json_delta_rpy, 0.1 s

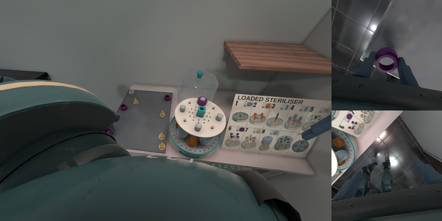R 404 -213 357, 0 0 -100, 0 -100 0, 110. L 156 489 64, 0 0 -100, 75 -66 0, 47. Base. Head 36 49. Camera 92 47 596, 53 39 -75, 59 -80 0

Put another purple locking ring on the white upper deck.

{"left": {"position": {"x": 13.7, "y": -14.9, "z": 12.2}, "rotation": {"roll": 0.1, "pitch": 0.0, "yaw": -2.6}, "grip": 0.38}}
